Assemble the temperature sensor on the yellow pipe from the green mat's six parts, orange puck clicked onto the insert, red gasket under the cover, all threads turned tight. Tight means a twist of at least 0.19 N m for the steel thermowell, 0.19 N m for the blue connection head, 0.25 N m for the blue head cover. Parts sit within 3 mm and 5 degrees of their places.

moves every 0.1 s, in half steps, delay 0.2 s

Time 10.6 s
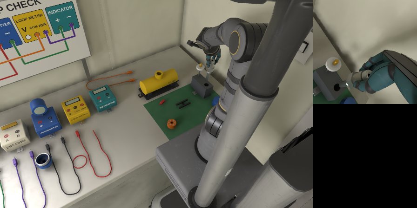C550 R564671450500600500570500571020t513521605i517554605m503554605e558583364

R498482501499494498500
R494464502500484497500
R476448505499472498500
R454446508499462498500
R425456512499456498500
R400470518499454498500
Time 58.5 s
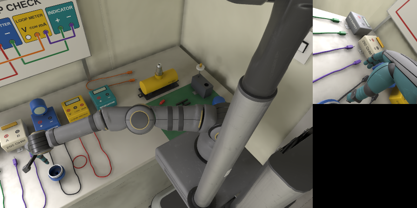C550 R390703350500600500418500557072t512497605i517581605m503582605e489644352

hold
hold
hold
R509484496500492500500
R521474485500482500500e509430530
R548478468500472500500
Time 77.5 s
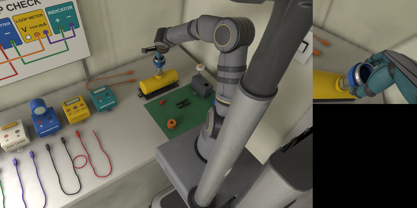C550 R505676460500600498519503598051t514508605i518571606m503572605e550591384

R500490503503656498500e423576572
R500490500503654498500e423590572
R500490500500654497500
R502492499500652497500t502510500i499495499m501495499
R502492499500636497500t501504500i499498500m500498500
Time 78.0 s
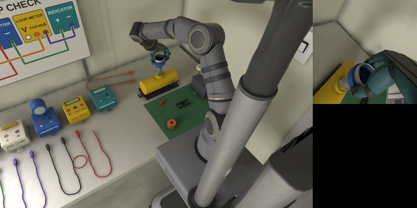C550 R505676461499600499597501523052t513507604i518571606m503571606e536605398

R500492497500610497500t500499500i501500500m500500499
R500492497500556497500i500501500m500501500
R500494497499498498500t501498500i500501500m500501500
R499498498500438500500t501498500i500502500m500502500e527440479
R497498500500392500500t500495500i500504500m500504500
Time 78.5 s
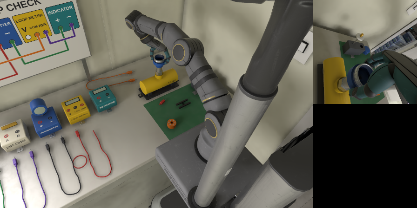C550 R505675461500600500597500475056t513505605i518573606m502574606e527621404

R497498500500366500500i500505500m500505500
R498498497502352499500m501504500
R499498496502348499500e576398431
R499498496500348500500
R499500496500348500500
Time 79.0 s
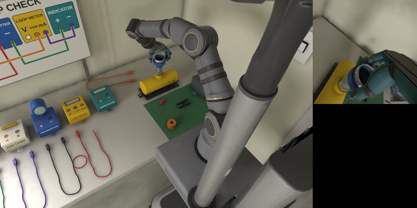C550 R505675461500600500579500561066t513500605i518578606m503579606e538601394

R498500494500348500500
R500500493500348500500
R500502493500350500500e580476467
R502502496500354500500
R502502499501358502500
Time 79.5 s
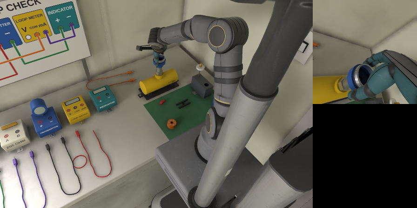C550 R504675460501600499499501600066t513500605i518579606m503579606e552590382

R502498503501360504500
R502490506502356506500e682646601
R506484508500354507500
R509484509500350507500
R509490506497348507500
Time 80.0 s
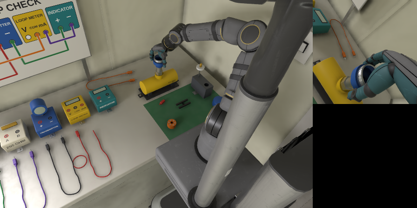C550 R504676459503600500416503554066t513500605i518579606m503579606e580606395

R507498503496346505500
R504502502495346503500
R503504500496346501500
R502504499496358501500t500505500i499497500m500495500
R502504496494380499500
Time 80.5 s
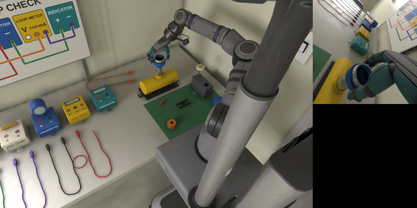C550 R505674460501600502410502456066t513500605i518579606m503579606e574631412

R501502494494416499500t500505500i500497500
R501502494496450498500t500505500i500497500m500495500
Rt500505500i500497500m500495500
Rt500501500i500497500m500495500
Rt499499500i500497500m500501500
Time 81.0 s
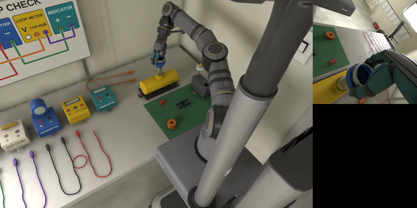C550 R505675460500600501449500414054t513506605i518574606m503572606e553635415

Ri500496500
R502500499500504500500t500505500i500499500m500498499
R500500500498524501500t500510500i500497500m500496499e537504500
R500500500498550501500t501515499i500494500m500494499
R500500500500588500500
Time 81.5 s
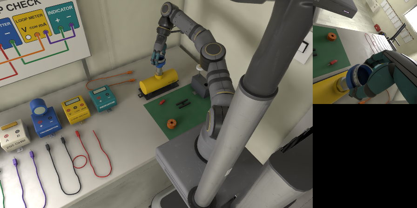C550 R505675460500600500445500417053t512506605i518572606m503572605e554635415

R500498500500618500500i500493499
R499498498498640501500e653460452
R499498498500648503500
R496498498501652504500i499493500m500494499
R496498498501652504500
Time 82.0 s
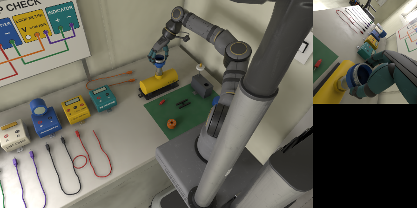C550 R505675460502600501401502484052t513507604i518572605m503572605e579630410

R496500498501654504500e494344406
R496504498500652503500
R496506498500650503500
R497504500500648503500
R500496503502648503500
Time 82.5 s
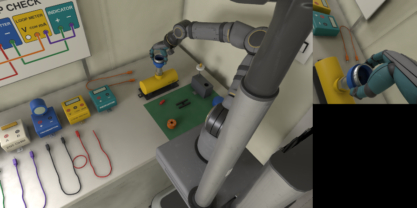C550 R504676460502600498436503576052t511507604i517572605m503572605e576601392

R502486506505650504500e366458450
R503484508507654503500t504510500i500491500e401496492
R503486508507656500500e420524530
R502488506505656497500
R502488503504654495500t499511499
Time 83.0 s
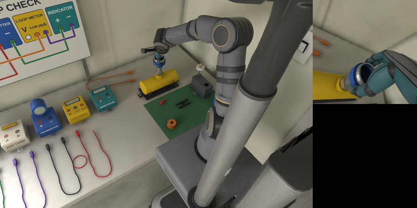C550 R504676460499600498532502595051t515508605i518572605m503571605e549591384

R501488502502654496500
R503490500502654496500
R503490498500654497500t500513499i499494500
R503492498499650498500t500511500i499496500m500496500
R502494496499630498500t500504500i500498500m500498500
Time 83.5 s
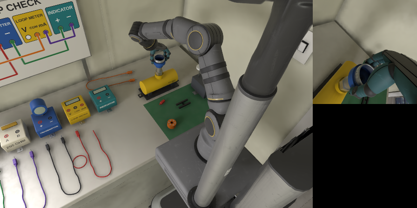C550 R505676461499600500595501530052t514507605i518571606m503572605e534606397

R502496496499602498500t500499500i501500500m500499500
R501496494499548498500t500498500i500501500m500500499
R499496496499490498500t500497500m500501500e506494501
R499498498500432500500t500497500i499502500m500502500
R498498501500390500500t500495500i499505500m500505500
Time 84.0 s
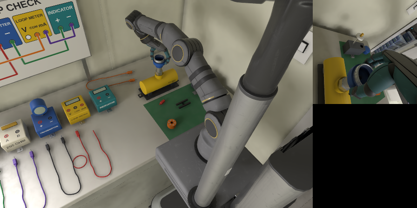C550 R505675461500600500597500475057t514505605i519574606m503574605e527620404

R497498500500364500500
R499498498502352499500t499497500e570390436
R499498496502348499500
R499498496502346499500
R498500494500346500500
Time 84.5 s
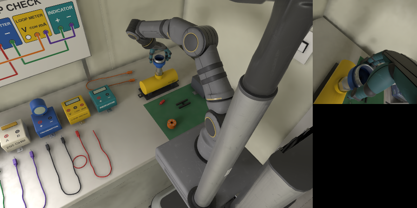C550 R505675461500600500578500562066t513500605i518579606m503579605e538601394

R500500493500346500500
R501500494500350500500e574458449
R501500494500352500500
R502502496500356500500
R502502499501358502500e641544549
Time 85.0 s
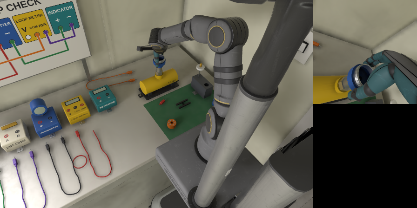C550 R504675460501600499497501600066t513500605i518579606m503579605e552590382

R502498503501358504500
R503488508502356506500
R507482510501354509500
R509484509500350507500
R509492506499348506500
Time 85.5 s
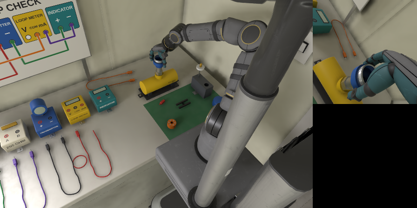C550 R504676459503600500410503544066t513500605i518579606m503579605e581607396

R508498504496346505500
R504502502495346503500
R503504500494346502500t500498500i500501500m501500500e357578565
R502504499496360501500t500503500i500496500m501495500
R502504496494384499500i500496500
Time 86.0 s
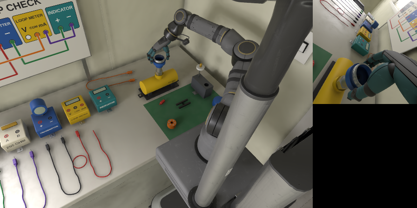C550 R505675461500600502411502454067t513500605i518579606m503579605e574631412

R501502494496420498500t500503500m500495500
R501502494496454498500t500502500i500501500m500495500
R502500496t500502500m500495500
Rm500495500
Rt500502500i500501500m500501500
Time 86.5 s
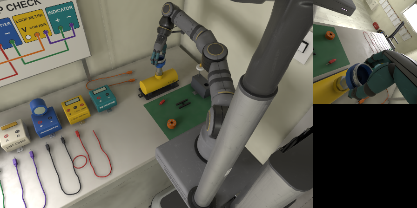C550 R505675460499600501449500414058t513504605i518577606m504572605e553636416

Rt500498500i500501500m500499500
R502500499499506498500t500503500i500498500m500498499
R502500499500526500500t500508500i500494500m500495499
R500500500500552500500t500512499i500492500m500495499
R500500500500590500500e624488485
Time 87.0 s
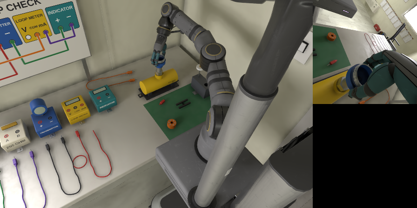C550 R505675460500600500444500417054t513505605i518573606m503571605e554635416

R499500498498620501500t501511499i500495500m500492499
R499498498500642503500t501511500i499494500
R498498497500650503500m500491500
R498498497500652503500
R496500498500654503500
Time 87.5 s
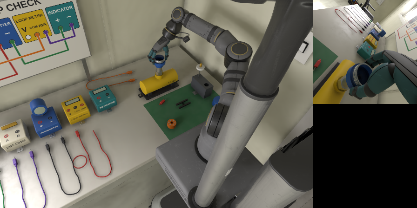C550 R505675460502600501401502486053t514506605i518572606m503571605e579629409

R496502498501654504500t499513499m500493499
R496504498500652503500e411322396
R499506498500650503500
R500504500500648503500
R502498503502650503500t504512500i500497500m501492499e334420419
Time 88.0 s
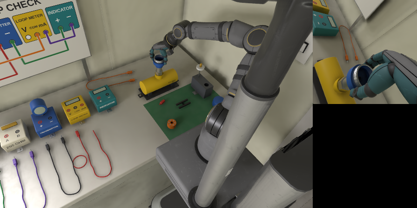C550 R504677459502600498437503577052t511507604i517571606m503572605e574599392

R503488508507652503500t503510500i500496500m500489499
R503486508507654503500
R502488506507656500500
R503488505506656498500t498509499
R502490503503656498500
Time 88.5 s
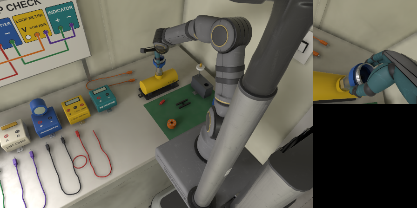C550 R504676461499600498533502594051t515508605i517571606m503572606e548591384

R503492500502654496500e424580569
R503492498500654497500t498512499m501492498e426594572
R503492498499652496500e430610570
R502494496499648498500t499509500i500498500m500494499
R502494496499628498500t500503500i500499500m500497500
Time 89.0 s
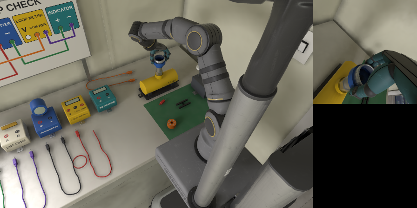C550 R505676461499600500596501528051t513507605i518570606m504571606e534606398

R501494494499598498500t501499500i499500500m499499500
R501496494499542498500t501498500i499500500m499500500
R499498496499484498500t500497500i500501500m499501500
R499498498500426500500t500497500i500502500m500501500
R497498500500386500500t500494500i500505500m500506499e545398456
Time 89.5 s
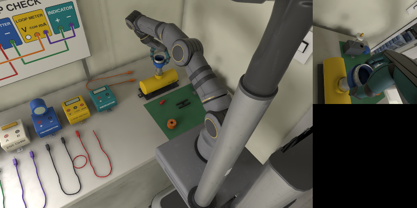C550 R505675461500600500597500476056t513504605i517573606m503574607e527620404

R500498500500362500500t500496500i500506500
R499498498500350500500m501504499
R498498497502348499500i500501500
R498498494502346499500e578416427
R498500494502348499500m500499500
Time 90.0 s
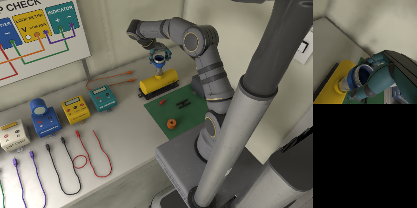C550 R505675461500600500577500564066t513500605i517579606m504579605e537600393

R500500493500348500500
R501500494500350500500
R501500494498352501500
R503502498500356500500e605506513
R501500502501358502500
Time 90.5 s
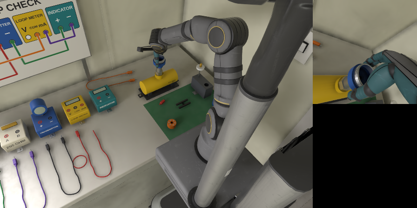C550 R504676460501600498495502600066t513500605i517579606m503579606e551590382

R503496505502358503500
R503486508503356508500
R506482508501352509500
R509484509500350507500
R509492506499348506500
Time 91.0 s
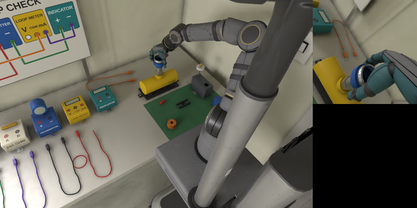C550 R504676459503600501409502542066t513500605i517579606m503579606e580607396

R508498504496348505500
R504502502495346503500
R503504500494346502500i500502500m500499500e354576565
R502504499496362501500t500504500i500498500m500495500
R502504496494386499500
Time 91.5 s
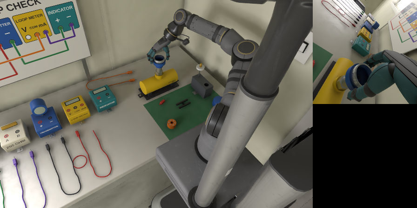C550 R505675460500600502412501452066t513500605i517579606m503578606e573631412

R502502496496422498500m500495500
Rt499504500i500498500m500495500
R502500496m500495500
Rt500504500i500498500m500501500
Rt500499500
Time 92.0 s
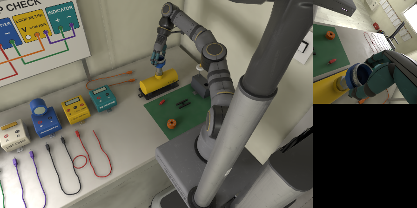C550 R505675460499600501449500414056t513505605i517576606m503572606e553635416

Ri500498500
hold
Ri500498500
R500500500500516500500t500499500
R500500500500540500500i500498500
R500500500500576500500e607492492
R502498499498610501500t500499500
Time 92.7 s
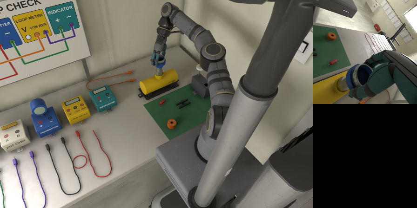C550 R505675460500600500446500416057t512504605i517573606m503574606e556635415

R499498498500634503500t500503500i500501500m500499500
R499496498500648503500t501509500i500497500m500497499
R498498497501652504500t501515499i500492499m500495499
R498498497499654506500i500492499m500495499
R497500495499654506500t502515499i500490500m500494500
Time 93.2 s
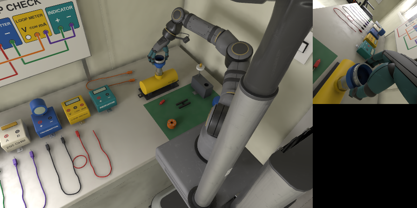C550 R505676460502600501403502478054t512506605i518573606m503572605e581627407

R495502496500652503500t502516499i499490500m500493500e438326399
R495504496500648503500
R496504498501644502500t504516498
R497500500502644503500
R498492504505644504500e353446435
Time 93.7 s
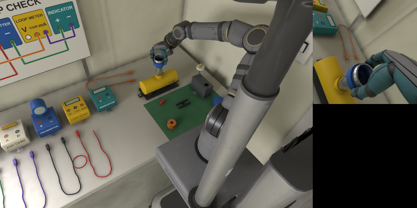C550 R505677460503600498438503578051t509508604i517571606m502572606e570596389

R499486506507648503500t506514499i500490499m501492499e393486473
R499488506507650503500
R499490506507654500500
R499490506506654498500
R498490504503654498500
